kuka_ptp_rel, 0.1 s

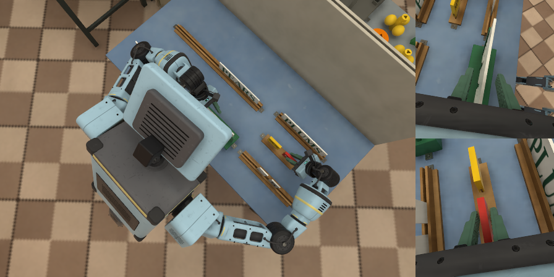R joints 94 61 -59 77 -68 88 -77, 547 -369 930, 0 59 -81, 100 1 0, 21. L joints 103 30 -57 120 -86 81 -2, 404 2 1054, 0 -61 -79, -100 0 0, 40. Torso joints 398. Base. Camera 189 -179 2093, 12 12 -99, 73 -69 0

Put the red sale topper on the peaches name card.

R: PTP_REL {A1 0.05, A2 -0.14, A3 -0.02, A4 -0.20, A5 -0.05, A6 0.06, A7 -0.05}
R: GRIP(0.0)
L: PTP_REL {A1 0.45, A2 2.15, A3 1.86, A4 0.04, A5 2.59, A6 1.22, A7 -1.31}
L: GRIP(44.1)
